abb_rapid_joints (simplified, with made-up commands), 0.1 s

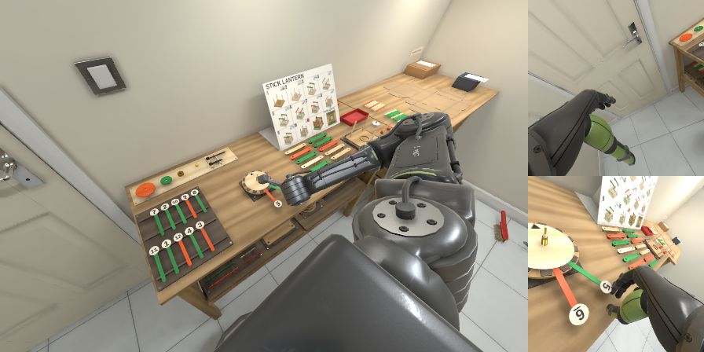R joints 62 78 -103 129 25 -90 133, 317 -413 25, 3 -6 -100, 41 -91 7, 18, tips 14 30 125, 24 63 125, 6 63 125, -10 40 66, -22 39 60. L joints -23 73 69 113 85 -100 8, 322 492 345, 0 0 -100, -100 0 0, 96, tips 15 12 123, 21 -106 124, 4 -106 125, -13 -107 122, -28 -104 102. Torso joints 444. Base. Head -41 48. Camera 79 -52 605, 51 -44 -74, -66 -75 0
T_ROB_R: MoveAbsJ [61.8,78.3,-103.3,129.3,24.9,-90.2,133.3], v10, fine, tool0;
T_ROB_R: g_MoveTo 17.8;
T_ROB_R: Set_thumb [14.4,30.0,124.7];
T_ROB_R: Set_index [23.5,62.6,124.6];
T_ROB_R: Set_middle [6.1,63.0,125.3];
T_ROB_R: Set_ring [-10.0,40.2,66.4];
T_ROB_R: Set_little [-21.6,39.3,59.8];
T_ROB_L: MoveAbsJ [-23.1,73.5,68.6,113.4,85.5,-100.1,8.1], v10, fine, tool0;
T_ROB_L: g_MoveTo 96.0;
T_ROB_L: Set_thumb [15.0,12.0,123.1];
T_ROB_L: Set_index [21.1,-105.6,124.2];
T_ROB_L: Set_middle [4.0,-106.2,125.3];
T_ROB_L: Set_ring [-12.6,-106.9,121.5];
T_ROB_L: Set_little [-28.2,-104.4,102.2];
Set_torso [443.9];
Set_base [0.0,0.0,0.0];
Set_head [-41.1,47.9];

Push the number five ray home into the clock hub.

T_ROB_R: MoveAbsJ [62.1,77.0,-102.6,128.5,25.4,-90.4,132.9], v80, fine, tool0;
T_ROB_R: g_MoveTo 18.3;
T_ROB_R: Set_thumb [14.7,30.5,123.8];
T_ROB_R: Set_index [24.5,64.3,125.7];
T_ROB_R: Set_middle [6.1,63.4,125.0];
T_ROB_R: Set_ring [-9.9,40.4,66.0];
T_ROB_R: Set_little [-20.8,39.6,59.3];
T_ROB_L: MoveAbsJ [-23.1,73.5,68.5,113.4,85.5,-100.1,8.1], v10, fine, tool0;
Set_base [0.0,-0.1,0.0];
